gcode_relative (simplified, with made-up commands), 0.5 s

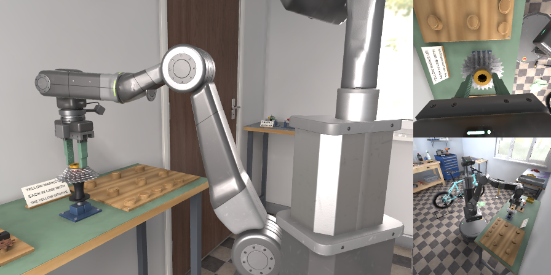R 430 388 150, 0 0 -100, -79 -61 0, 47. Base. Camera -481 353 381, 91 -37 -19, -37 -93 0

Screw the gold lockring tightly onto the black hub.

G91 G1 X0.4 Y-0.2 Z0.9 A0.0 B0.0 C59.6 S46.6
